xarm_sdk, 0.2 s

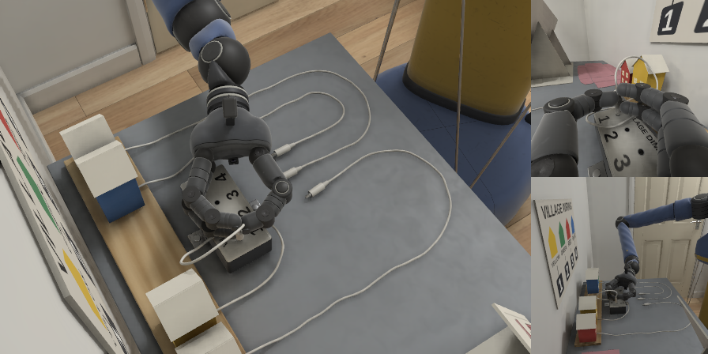R 808 -152 77, 83 55 -9, 55 -83 -2, 0, tips 0 -13 159, 15 5 160, -15 12 160. Camera 1107 56 813, -45 -25 -86, -47 88 -1
arm.set_servo_cartesian([808.1, -152.2, 76.7, -168.1, -84.8, 21.5])
arm.set_gripper_position(0)
arm.move_thumb(0.0, -12.8, 158.7)
arm.move_index(15.2, 4.9, 160.5)
arm.move_middle(-15.2, 11.7, 159.9)

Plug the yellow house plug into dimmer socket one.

arm.set_servo_cartesian([806.6, -153.2, 73.4, -168.3, -84.8, 21.7])
arm.set_gripper_position(2)
arm.move_thumb(0.0, -4.8, 154.1)
arm.move_index(15.2, -1.6, 156.5)
arm.move_middle(-15.2, 4.7, 156.6)
